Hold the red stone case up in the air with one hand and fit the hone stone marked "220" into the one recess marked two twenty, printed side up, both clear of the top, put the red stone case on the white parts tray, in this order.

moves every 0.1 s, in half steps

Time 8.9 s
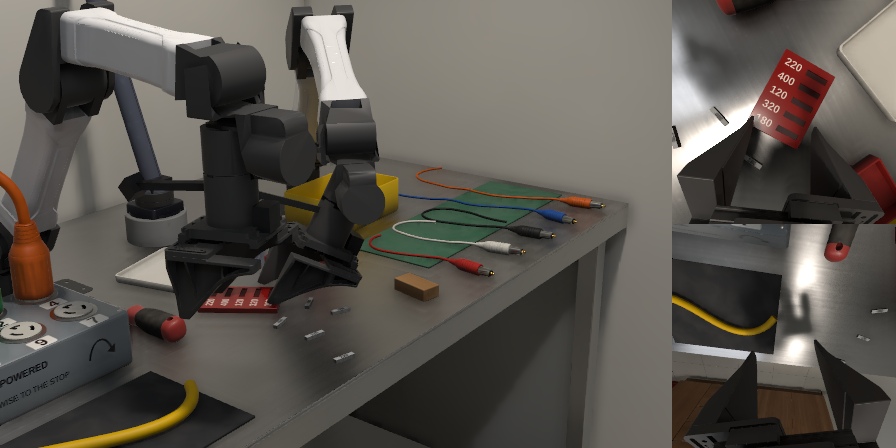C519 R460606489500600500531500595075 L468627548455587479470507595075

L504494501497516498500
L505494496492526494500
L508502496490532493500
L510508497490536490500
L510508497492534491500
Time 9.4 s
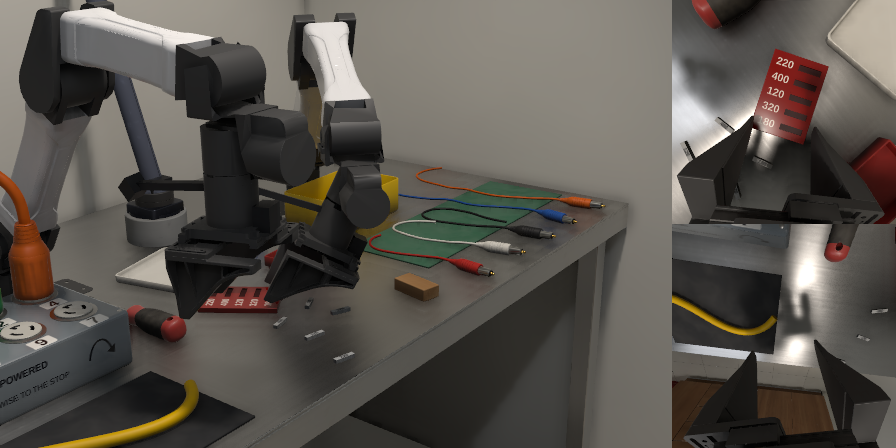C519 R460606489500600500531500595075 L470626547455588483490515598075

L504506495495526494500
L496506495501516496500
L498506493507510498500
L498508493510508497500
L499510494512506497500
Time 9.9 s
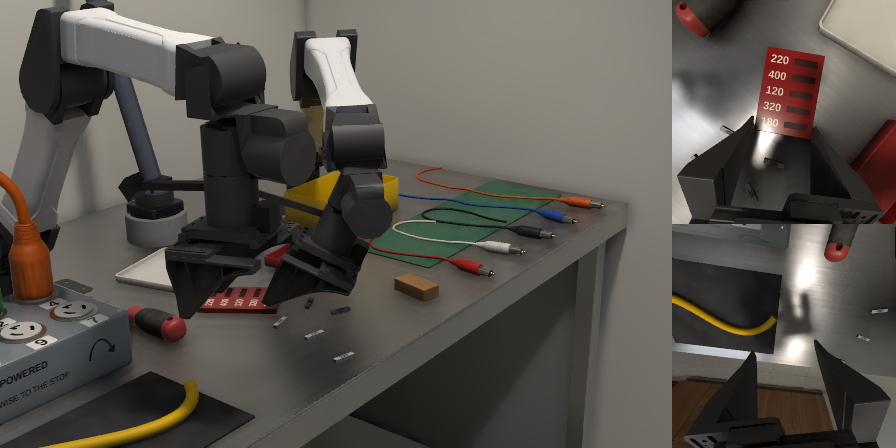C519 R460606489500600500531500595075 L470627546456589489504514599075

L499510494512504497500
L501512496514504498500
L500510497511506498500
L500510500508506499500
L499508502504506498500
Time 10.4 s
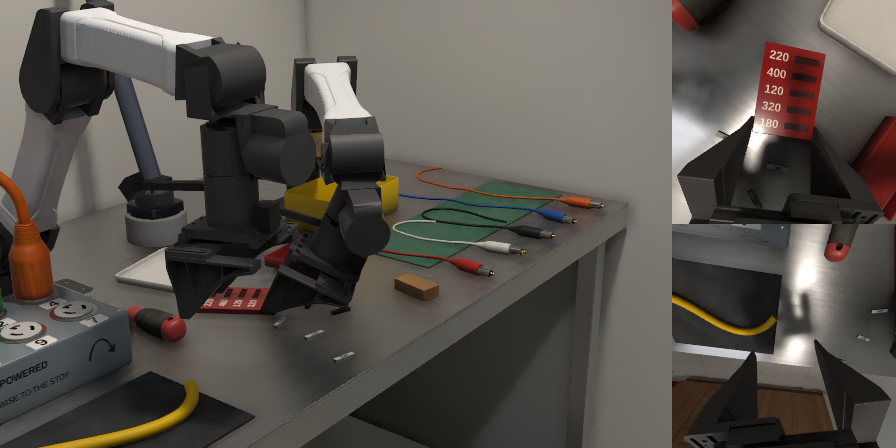C519 R460606489500600500531500595075 L470629544456590498508507599075

L500506503
L500504500
hold
hold
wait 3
L502504501501502498460
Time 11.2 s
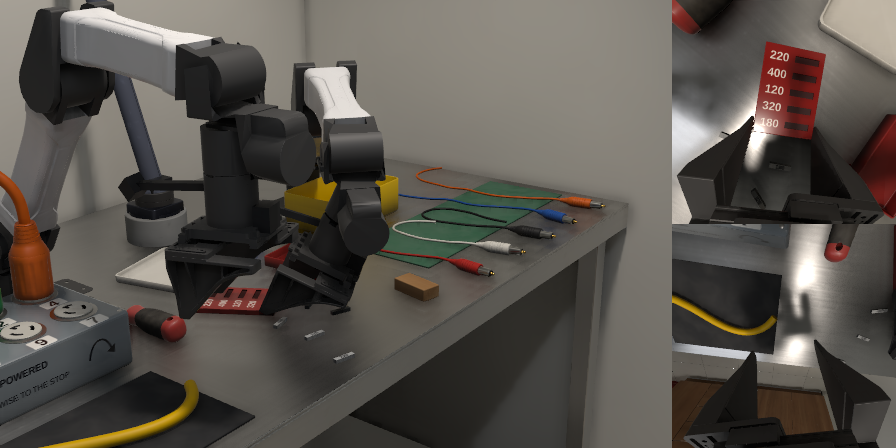C519 R460606489500600500531500595075 L469629544457590499509506599075

L502504501501502498460
L500502503501502498460
L500502503501500498490
L500504503501500498490
L500504503501500498490
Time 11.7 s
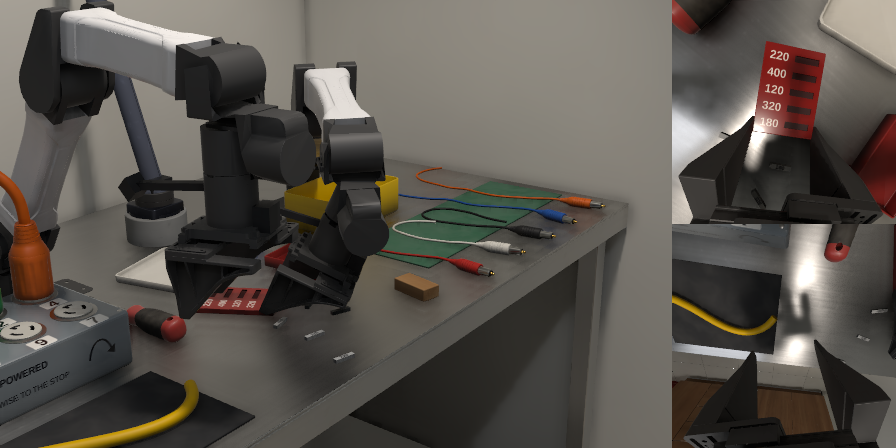C519 R460606489500600500531500595075 L469629544457590499509506599073

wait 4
L506488509503498500500
R503502502501498498500 L510472517502492501500
R522504514502490494500 L509454532500488500500
R546506529501480488500 L510446547496482502500
R573514549500468483500 L513454570496476502500
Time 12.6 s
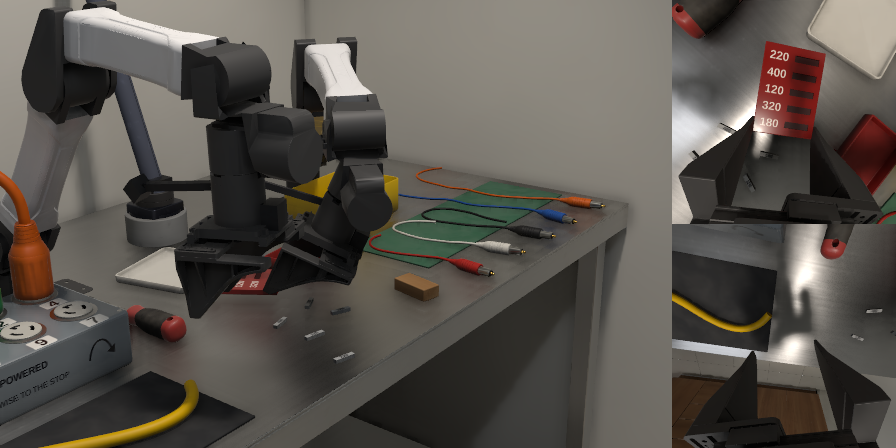C519 R464607492504600501526498597075 L471623550457590497503505600073

R592520564500460477500 L516470592498470503500
R602520571499454474500 L517480605498466503500
R605518573499452474500 L515484604496468505500
R603522572501454476500 L512488584496474505500
R594532568501456478500 L509492559498480503500
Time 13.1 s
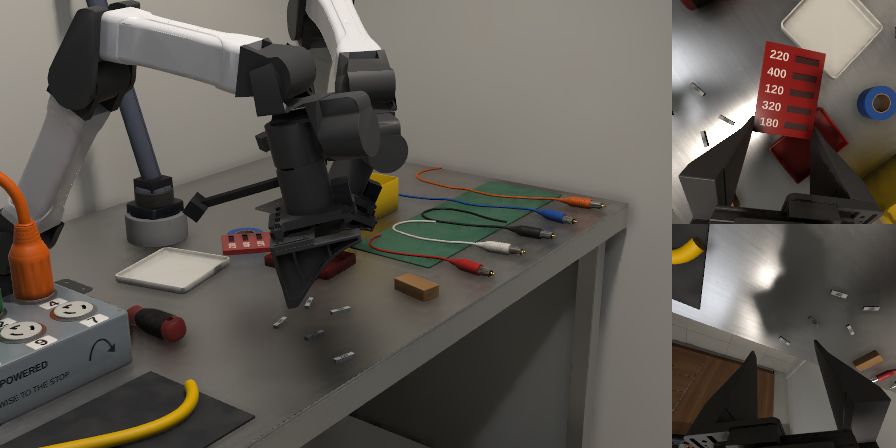C519 R487611507522597505490497599075 L475618573458590486479505598073

R580546560502462481500 L505494534
R567556550500470483500 L500496517498494503500
R548552536501478488500 L498498509
R534542525500484493500 L496496505500496503500
R521526516501490496500
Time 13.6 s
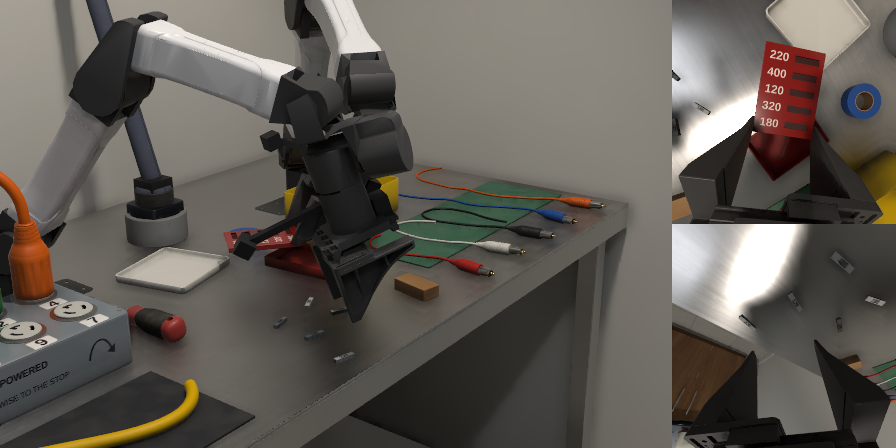C519 R501621518531594511468499595075 L476617577458589483474506596073

R511516508 L497498500
R505510504500496497500
L498498499499500502500
hold
hold
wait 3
